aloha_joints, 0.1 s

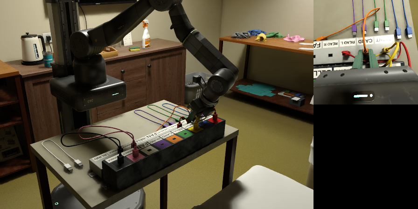R joints -22 69 59 12 85 17, 540 170 68, -57 -1 -82, -1 100 0, 15. Torso joints 544. Base. Camera 1253 -632 566, -70 61 -38, 66 75 0
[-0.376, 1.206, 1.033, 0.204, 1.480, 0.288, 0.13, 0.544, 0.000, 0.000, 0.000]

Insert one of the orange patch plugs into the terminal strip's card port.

[-0.375, 1.231, 1.031, 0.207, 1.459, 0.279, 0.00, 0.543, 0.000, 0.000, 0.000]
